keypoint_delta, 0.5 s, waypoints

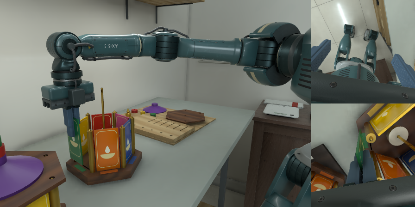R -207 216 538, 1 100 2, 66 -2 75, 2. L 192 -106 329, 0 100 0, -48 0 88, 110. Base. Camera 345, 0 26 97, 100 -1 0

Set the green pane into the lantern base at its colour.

R507510504502500500496501493 L500500499 B500500500
